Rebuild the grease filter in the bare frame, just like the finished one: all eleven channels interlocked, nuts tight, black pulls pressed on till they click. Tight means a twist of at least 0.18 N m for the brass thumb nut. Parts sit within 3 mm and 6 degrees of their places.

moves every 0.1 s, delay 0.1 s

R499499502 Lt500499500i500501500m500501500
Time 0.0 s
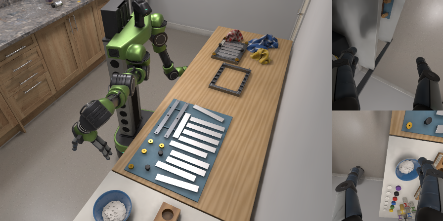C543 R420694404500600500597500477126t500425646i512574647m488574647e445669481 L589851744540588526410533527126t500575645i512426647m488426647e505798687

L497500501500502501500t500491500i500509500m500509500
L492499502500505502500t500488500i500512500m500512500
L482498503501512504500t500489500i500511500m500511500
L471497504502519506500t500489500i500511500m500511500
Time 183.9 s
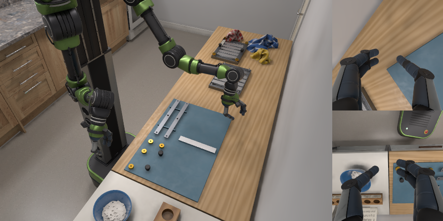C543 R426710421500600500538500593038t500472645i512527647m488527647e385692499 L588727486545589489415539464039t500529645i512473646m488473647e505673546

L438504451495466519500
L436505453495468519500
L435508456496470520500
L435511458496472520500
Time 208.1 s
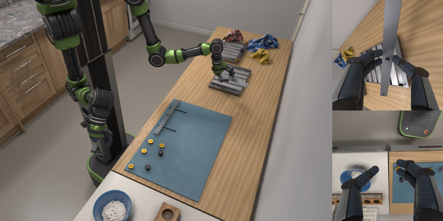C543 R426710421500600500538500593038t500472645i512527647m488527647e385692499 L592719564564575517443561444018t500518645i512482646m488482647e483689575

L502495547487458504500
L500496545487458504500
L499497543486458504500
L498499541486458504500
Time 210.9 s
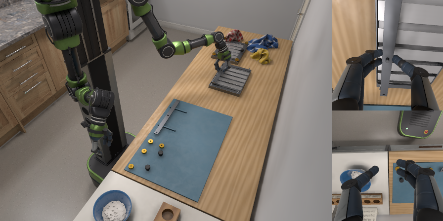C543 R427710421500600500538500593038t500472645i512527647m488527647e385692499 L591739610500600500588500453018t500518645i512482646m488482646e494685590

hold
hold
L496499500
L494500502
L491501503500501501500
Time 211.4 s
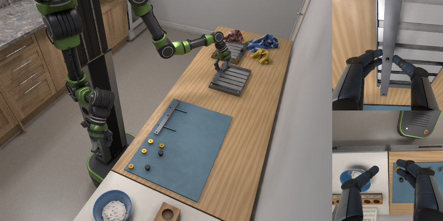C543 R427710421500600500538500593038t500472645i512527647m488527647e385692499 L590739610500600500588500453018t500518645i512482646m488482646e493685590

L489502505
L490502504
L493503503501499500500
L496503502
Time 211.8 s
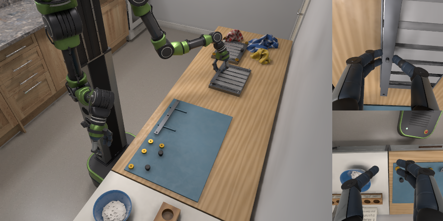C543 R427710421500600500538500593038t500472645i512527647m488527647e385692499 L588739611499600500588501452018t500518645i512482646m488482646e492685590

hold
L498501500
hold
hold
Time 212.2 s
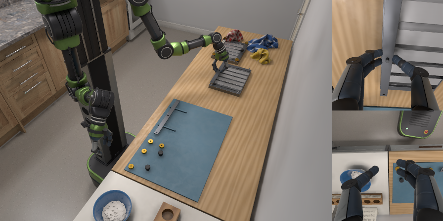C543 R427710421500600500538500593038t500472645i512527647m488527647e385692499 L587741611499600501588502453018t500518645i512482646m488482646e491686590

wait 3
L499499500500499501500
L498500500
L498501500
L498501501
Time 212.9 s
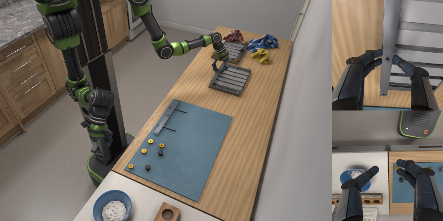C543 R427710421500600500538500593038t500472645i512527647m488527647e385692499 L587741612498600501589502454018t500518645i512482646m488482646e491686590

L500501501
L500500500
L500500499
L499500498
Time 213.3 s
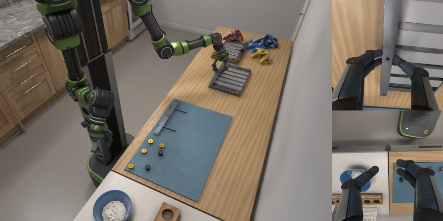C543 R427710421500600500538500593038t500472645i512527647m488527647e385692499 L587742612498600501589502454018t500518645i512482646m488482646e491686590

L498500498
L498501499
L498502500
L499502501
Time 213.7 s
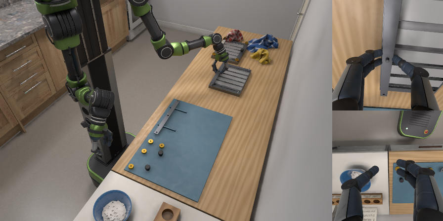C543 R427710421500600500538500593038t500472645i512527647m488527647e385692499 L587742611498600501589502454018t500518645i512482646m488482646e491686590

L499503501t500490497i500510496m500510496
Lt500497499i500503499m500504499
Lt500501500i500499500m500499500
Lt500502500i500498500m500497500
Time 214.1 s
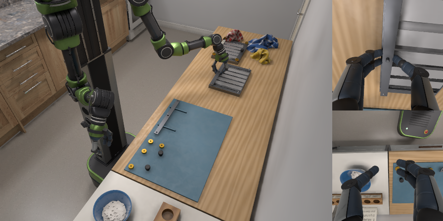C543 R427710421500600500538500593038t500472645i512527647m488527647e385692499 L587743612498600501589502454020t500519645i512482646m488482646e491686590

Lt500502500i500496500m500496500
Lt500502500
Lt500502500i500497500m500497500
Lt500502500
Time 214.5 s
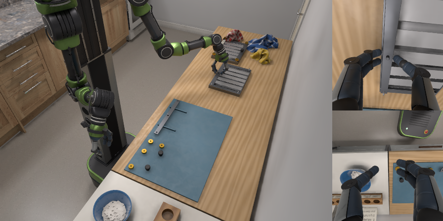C543 R426710421500600500538500593038t500472645i512527647m488527647e385692499 L587743612498600501589502454027t500522645i512478646m488478647e491686590

Lt500502500
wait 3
R502501504500498500500t500501500i500499500m500499500 L499497500
R507503511500495500500t500507499i500495499m500495499 L499495500
R517506522500489500500t500502500i500499500m500499500 L499490499
R527509534500483500500t500507498i500494499m500494499 L499484498
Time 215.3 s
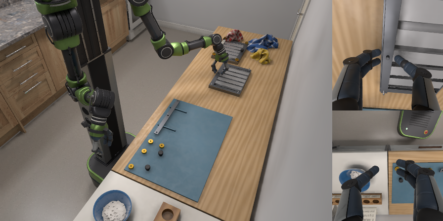C543 R427710422500600500536500593036t500473645i512526646m488526646e385692499 L587743611498600501589502454030t500524645i512477646m488477647e491686590

R536512545500477500500t500500501i500499500m500499500 L499476491500501500500
R543514554500473500500t500504499i500497499m500497499 L499471482500502500500
R546516559500471499500t500498501i500501501m500501501 L500468467500504499500
R548517562501470499500 L500469453499505499500
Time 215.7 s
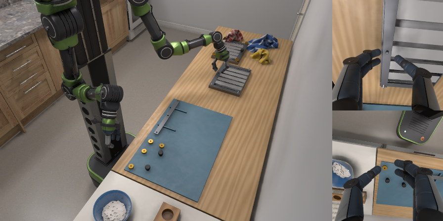C543 R437713434499600499516501599029t500477645i512523646m488523646e378690501 L587737610498600501588502453030t500524645i512477646m488477647e491686589

R549517562501469499500 L500472440499506499500
R549517563501469499500 L500474431499507499500
R550517563501468499500 L500476427499508499500
R550517563501468499500 L500477426499508500500
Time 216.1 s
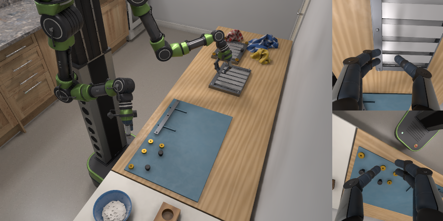C543 R453718453499600499484501599031t500476645i512524647m488524647e372690495 L588728593499600501585501448030t500524645i512477646m488477647e490687585

R550517564501469500500 L500478432499508500500
R550517564502469500500 L501480440499506499500
R550516564502469500500 L500485454499505499500
R550515564502468499500 L500489467
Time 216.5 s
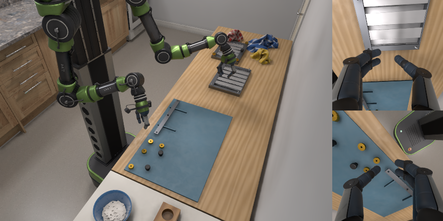C543 R469724472499600499452501588031t500476645i512524647m488524647e377691488 L588722572500600500581501441030t500524645i512477646m488477647e491687579

R551514564501468499500 L499493481499502500500
R550514563501469499500
R547516559501471499500
R542519553501474499500
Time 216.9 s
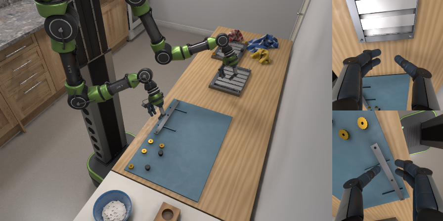C543 R484729491499600499426500567031t500476645i512524647m488524647e389693487 L588719563500600500579500439030t500524645i512477646m488477647e491686577

R533522541501479499500
R523523530501485499500
R513519517
R506514508
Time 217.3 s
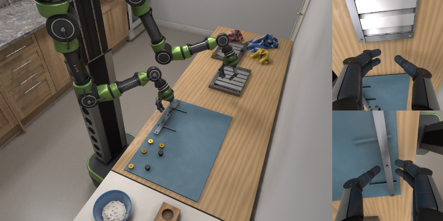C543 R496735506500600499412500547031t500476645i512524647m488524647e398693489 L589719563500600499579500439030t500524645i512477646m488477647e491686577

R502508503
hold
R499501500
hold
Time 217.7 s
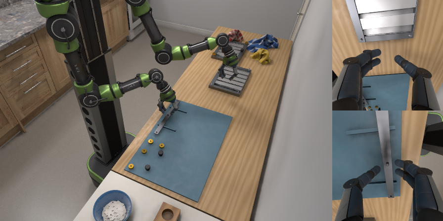C543 R498739508500600500410500544031t500476645i512524647m488524647e400692490 L589719563500600499579500439030t500524645i512477646m488477647e491686577

hold
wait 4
R499502499
R499506499
R499512500500499501500
